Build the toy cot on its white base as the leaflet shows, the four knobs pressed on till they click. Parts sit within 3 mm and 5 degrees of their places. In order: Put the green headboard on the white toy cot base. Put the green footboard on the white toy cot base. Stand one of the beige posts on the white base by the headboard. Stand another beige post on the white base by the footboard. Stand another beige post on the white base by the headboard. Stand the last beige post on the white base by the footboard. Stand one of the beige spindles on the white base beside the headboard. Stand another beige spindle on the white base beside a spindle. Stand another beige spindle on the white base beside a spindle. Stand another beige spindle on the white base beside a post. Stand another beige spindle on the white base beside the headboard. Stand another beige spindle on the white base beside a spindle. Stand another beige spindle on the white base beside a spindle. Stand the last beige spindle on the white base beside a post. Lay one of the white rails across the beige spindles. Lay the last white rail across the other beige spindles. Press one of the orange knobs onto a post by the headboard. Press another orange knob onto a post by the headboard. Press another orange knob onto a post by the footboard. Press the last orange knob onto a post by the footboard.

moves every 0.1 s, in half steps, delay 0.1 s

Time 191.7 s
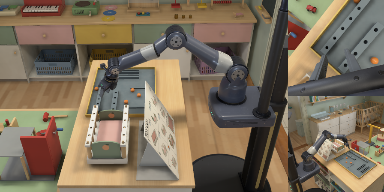C536 R437772635464590524555500584042e534680621

R462520598507468515500
R462522595505466514500
R464522594505466514500
R465526592504468515500
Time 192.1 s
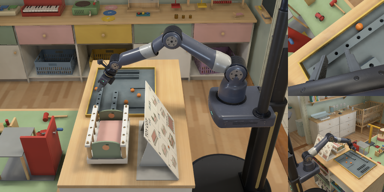C536 R428777656451585517533500595042e531687634

R466528590502468516500
R466532587501470514500
R470534576501472512500
R481532547502480509500
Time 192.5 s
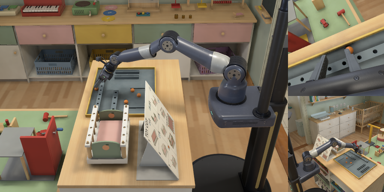C536 R420784676440580506510501600042e529702648

R491528525500490507500
R496514508
hold
hold
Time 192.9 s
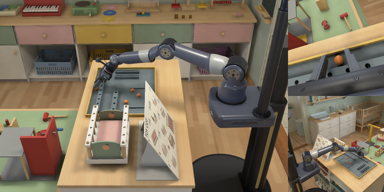C536 R417790683436577500500500600042e528713654

hold
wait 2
R502498496
hold
hold
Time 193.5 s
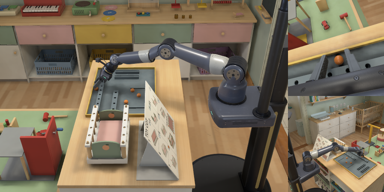C536 R417790683436577500501500600042e528713654

hold
R503514500
R501528502
R501534502
R501528502
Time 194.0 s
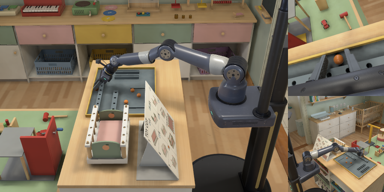C536 R417793683436577500501500600042e528716654

R501518502
hold
R502498499
hold
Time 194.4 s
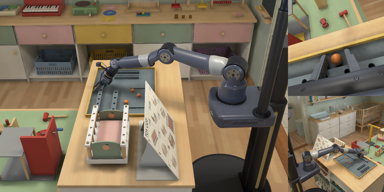C536 R417797683436577500501500600042e528720654

R502498499500500500460
R502498499500500500460
R502498499500498500461
hold
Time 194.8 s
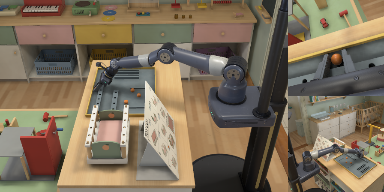C536 R417797683436577500500500600026e528720654

R503498500500500500500
hold
R503492500
R503474500
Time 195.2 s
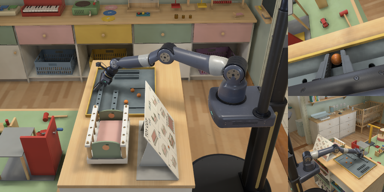C536 R417797683436577500500500600024e528720654

R502452496
R503436478
R506432455
R508436431500498500500
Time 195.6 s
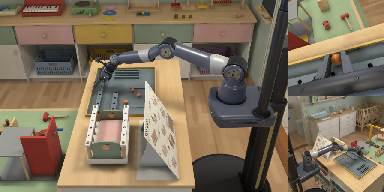C536 R417787680436576500500500600024e528712653

R507442411500496500500
R507450401500496500500
R509456400500496500500
R509460400500496500500
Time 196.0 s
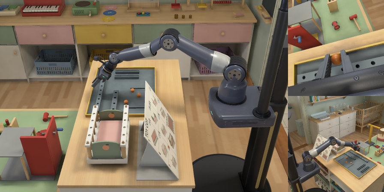C536 R418775661435576499498500600024e530695644

R509462397499496498500
R508466395499496498500
R509470397500496500500
R508472395
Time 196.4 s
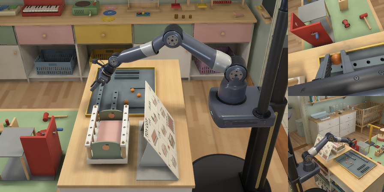C536 R420768639436577496495500600024e532684632

R508472395500496500500
R509474397
R509474394500496500500
R509476394500496500500
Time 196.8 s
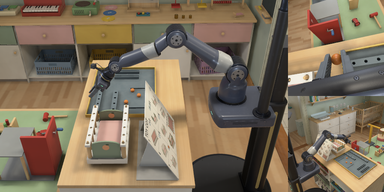C536 R422762615436577495493500600024e535679621

R509478394500496500500
R508480395498496501500
R508480395498496501500
R509480394500496500500
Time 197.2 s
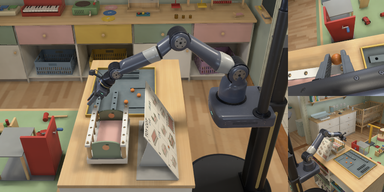C536 R423758592436576493490500599024e537677610

R508482393500496500500
R509486394500496500500
R508488395500496500500
R508488393498496501500
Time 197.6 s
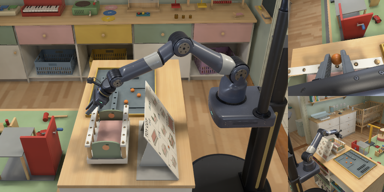C536 R425755569436577491487500599024e538678599

R508490393498496501500
R509496394
R509500394500496500500
R509510400
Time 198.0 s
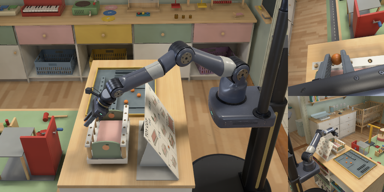C536 R427754545437577490484501599024e538685588

R509518413498496501500
R505526441
R503526475
R502516493
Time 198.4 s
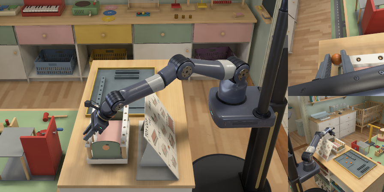C536 R428759529437577488482501598024e538696578

hold
hold
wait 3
R502498506
hold
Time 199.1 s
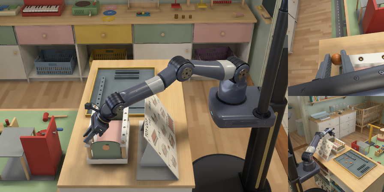C536 R428760528437576488482501598024e537698577

hold
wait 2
R502500503
R504504505
R504506505
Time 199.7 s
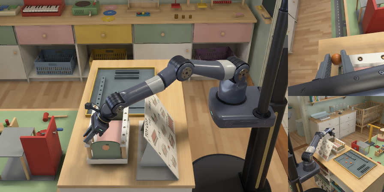C536 R428761529437576488482501598024e537698577

R502506503
R501508502
R501510502
R501508502
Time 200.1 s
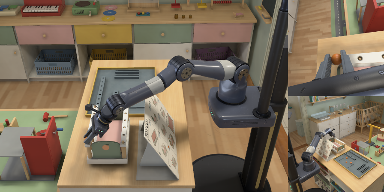C536 R428763529437576488482501598024e537698578

R504508502
R504508502
R501508502
R501510502
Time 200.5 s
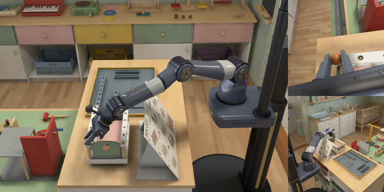C536 R428765529436576488482501598024e537699577

R502510503502500499500
hold
R502504503
R502500503
R502498503
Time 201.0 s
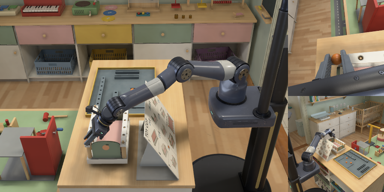C536 R428765529436576488482500598024e537699577

R502496503
hold
hold
R504496502500500500518
hold
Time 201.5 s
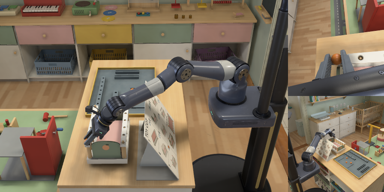C536 R428765529437577488482500598024e537699577

R501496502
R501498502
hold
hold
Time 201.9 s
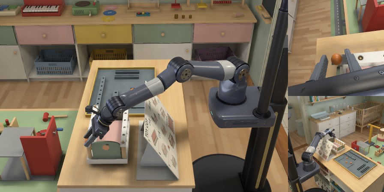C536 R428765529437577488482500598042e537699577

R501486502
R502468503
R508454514500502497500
R518450537501506489500
R528460562503512480500
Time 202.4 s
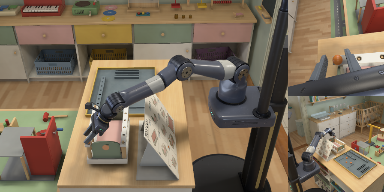C536 R429759530437577489483500598042e538696578

R537478585502516473500
R546496599503516468500
R548506605503516468500
R548512605501518469500
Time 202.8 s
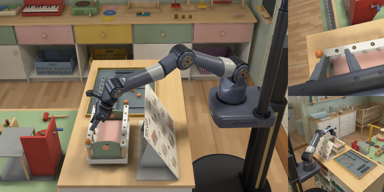C536 R436754546452587496493501600042e539686585

R549514603500518467500
R549518603498516468500
R548520605498516471500
R548522602499516473500
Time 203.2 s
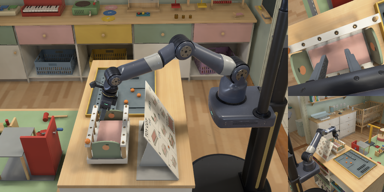C536 R446758568473596501505501600042e539679595

R548522602499514473500
R547524600498512474500
R546524599496512475500
R546524599496512478500
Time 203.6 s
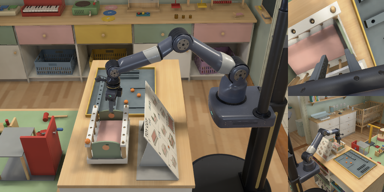C536 R455763590492600501516500599042e538676606

R544524597494512479500
R543526595495512481500
R543528595495510481500
R543528595497510482500
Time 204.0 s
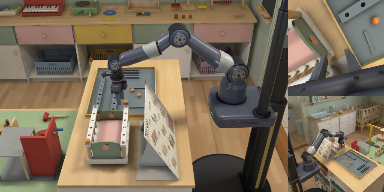C536 R464769611508600497525500597042e537675617

R544530597497510482500
R542530594496508485500
R543532595495508486500
R541532592496508488500
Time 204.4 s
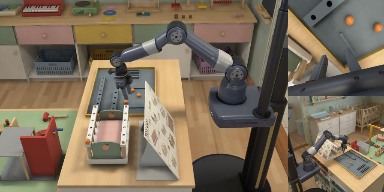C536 R473775632520598493532500595042e536678629

R539534594496506488500
R538536589497506490500
R539540586497506490500
R530536568
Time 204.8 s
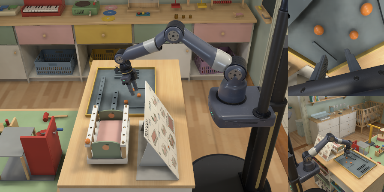C536 R481783652528595488537500593042e535683641

R517532542499502496500
R509522518
R505510506
hold
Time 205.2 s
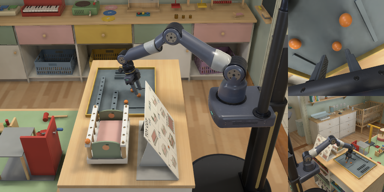C536 R485790662532594486539500592042e534688648

hold
hold
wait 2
R500500497
hold
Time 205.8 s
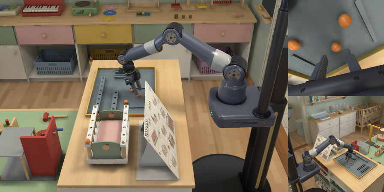C536 R486790663532594487539500592042e534688648

hold
hold
R506512501
R508526504
R509532505
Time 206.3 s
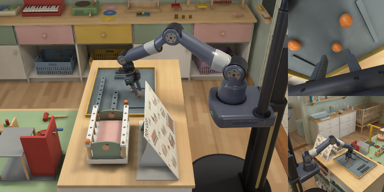C536 R486792662532594487539500592042e534689647

R508530504
R507518502
hold
hold
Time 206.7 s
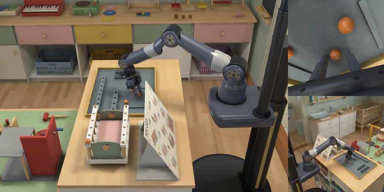C536 R487798663532594487539500592042e533692649

hold
R500498500500500500460
R500498500500500500460
R502500499500500500460
R502500499500500500466
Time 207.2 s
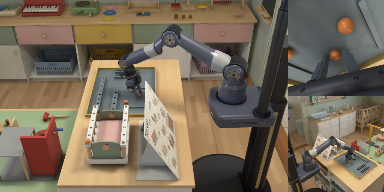C536 R487798663532594487539500592034e533692649

hold
R503498500
R503494500
R503476500
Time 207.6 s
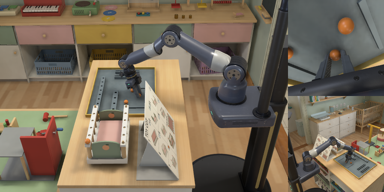C536 R487798663532594487539500592025e533692649

R502452496
R501430484501502502500
R498418468500504500500
R496420442500508500500
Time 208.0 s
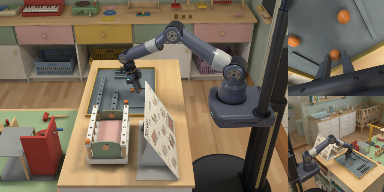C536 R487786661531594487540500592025e535686647

R492428420500512500500
R490438405499514498500
R489446397499516498500
R491456396500516500500
